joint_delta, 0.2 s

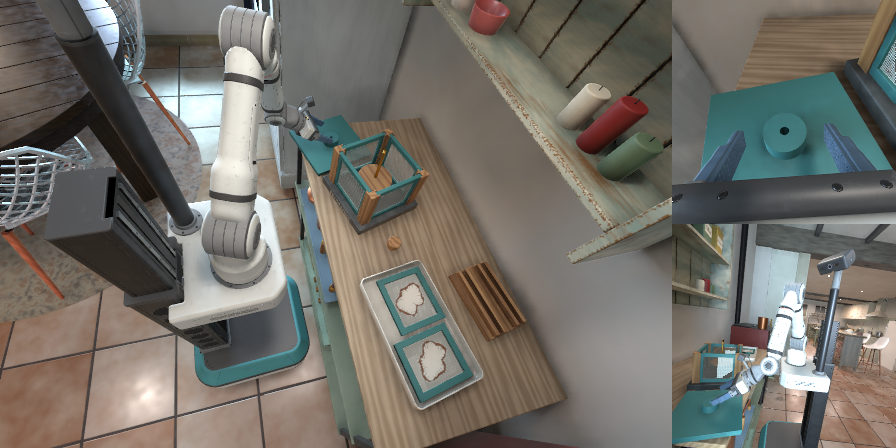R joints -68 39 118 -101 47 -29, 414 453 79, 81 10 -57, 12 -99 0, 84. Torso joints 530. Base. Camera 124 -370 880, 24 46 -86, 96 -27 13

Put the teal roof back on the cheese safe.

R518537481465497527500 B500500500
